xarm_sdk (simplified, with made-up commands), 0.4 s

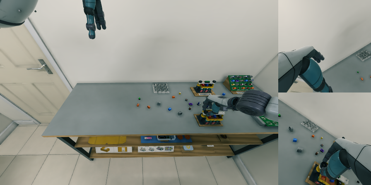R 554 -445 114, 0 1 -100, 100 1 0, 8, tips 21 38 154, 24 79 155, 9 55 87. L 656 159 553, 0 0 -100, -100 0 0, 119, tips 21 14 152, 30 -130 154, 6 -130 154. Base. Camera 186 -2 649, 72 -1 -70, -2 -100 0
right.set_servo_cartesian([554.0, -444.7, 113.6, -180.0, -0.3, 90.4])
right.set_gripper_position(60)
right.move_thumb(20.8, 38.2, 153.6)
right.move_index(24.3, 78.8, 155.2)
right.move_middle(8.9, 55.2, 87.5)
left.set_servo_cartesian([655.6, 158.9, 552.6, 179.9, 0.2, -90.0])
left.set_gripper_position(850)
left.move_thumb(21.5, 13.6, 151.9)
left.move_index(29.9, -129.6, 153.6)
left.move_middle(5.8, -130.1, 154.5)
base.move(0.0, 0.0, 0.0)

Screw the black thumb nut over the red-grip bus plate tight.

right.set_servo_cartesian([553.5, -444.3, 113.8, -179.9, -0.3, 90.4])
right.set_gripper_position(111)
right.move_thumb(19.6, 33.8, 153.7)
right.move_index(25.3, 84.6, 155.4)
left.set_servo_cartesian([655.2, 159.0, 552.8, 179.9, 0.2, -90.0])
base.move(-0.1, 0.0, 0.0)
